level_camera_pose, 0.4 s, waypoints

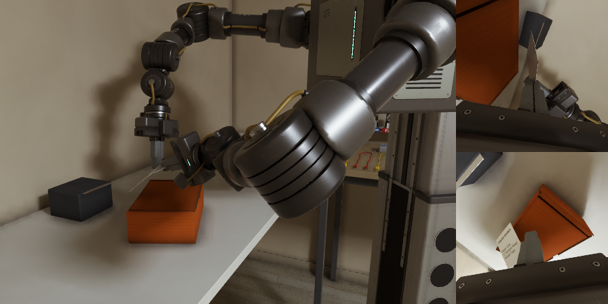R -188 255 915, -1 96 -27, 65 21 73, 0. L -146 234 834, -71 33 63, -39 -92 4, 0. Base. Camera 1191, 0 23 97, 100 0 0
R453564479499596473565521573000 L464558459429533563461408504000 B500500500

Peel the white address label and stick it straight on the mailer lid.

L471560462425531559463407501000
